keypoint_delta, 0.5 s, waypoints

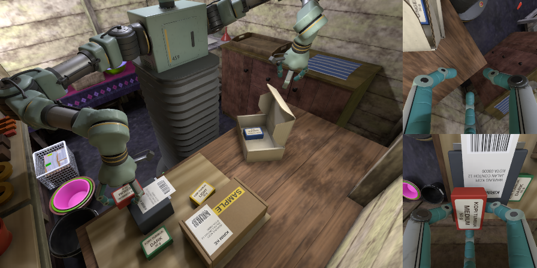R -259 493 280, -17 98 -13, 15 -11 -98, 52, tips 0 -36 146, 30 17 146, -28 16 146. L 337 400 739, 4 95 31, -55 -24 80, 57, tips 0 37 147, 31 -18 146, -32 -18 146. Base. Camera 1435, -4 68 73, 100 6 0

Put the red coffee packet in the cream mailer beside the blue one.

R595500555498498449560501513t500509498i490493497m510494497 L500500500498499504503501497t500501499i500500500m500500501 B500500500
